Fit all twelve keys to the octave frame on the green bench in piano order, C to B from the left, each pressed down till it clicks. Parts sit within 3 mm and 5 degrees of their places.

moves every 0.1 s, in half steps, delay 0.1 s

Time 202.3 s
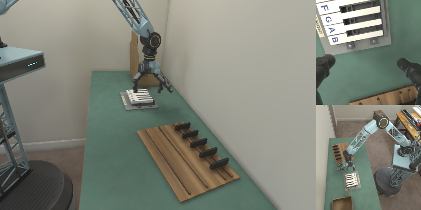C527 R496607494503600507600497508109t500429677i530625657m500561678r470625657e423458444

R542496443505514497500t500508499m500488500
R542498443503514498500t500509500m500488500
R539500442504516500500t500509500m500489500
R539502442506518499500t500510500m500489500
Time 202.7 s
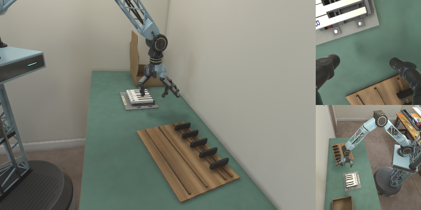C527 R505606481505599510600495496086t500438676i530625657m500547678r470625657e424460436

R539500442508520497500t500510500m500488500
R539498442508520497500t500509500m500488500
R542498443505520497500t500509500m500488500
R539500442505520497500t500510500m500488500
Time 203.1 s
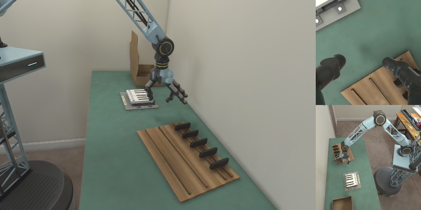C527 R514606469508599514598495481062t500448676i530625657m500534678r470625657e426462427

R539500442508520497500t500512500m500494500e507516458
R539500442508522497500t500512500m500494500e506518456
R541500441505522497500t500512500m500496500
R539498445505520497500t500512500
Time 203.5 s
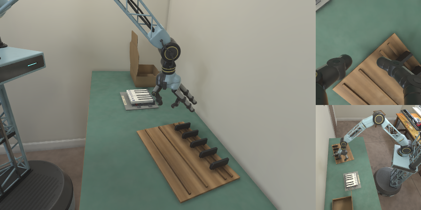C527 R523606456512598517594494465041t500460676i530625657m500525678r470625657e427466419

R539500445506520494500t500512500
R539500442506522494500t500502499m500498499
R541498444503522493500t500503499i500498502m500493498r500498502
R541498444503520493500t500502500i500500499m500499500r500500501
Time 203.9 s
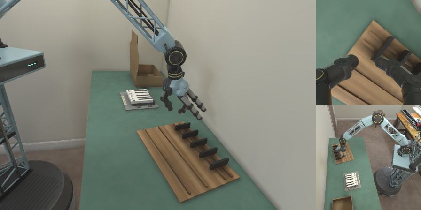C527 R532606444518597518587493451028t500470676i530625657m500522678r470625657e428469413

R539500445505520492500t500505500m500501500
R539500442505522492500m500503501
R539500445503522493500t500502500
R541498444503520493500t500503499i500503497m500494498r500499500
